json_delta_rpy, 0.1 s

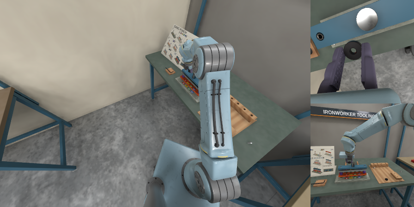R 674 186 192, 28 -31 -91, -74 -67 0, 26. Camera 5 210 700, 51 20 -84, 36 -93 0

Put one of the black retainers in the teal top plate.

{"arm": {"position": {"x": 18.7, "y": 7.7, "z": 3.0}, "rotation": {"roll": -0.3, "pitch": 0.2, "yaw": 3.8}, "grip": 0.00}}
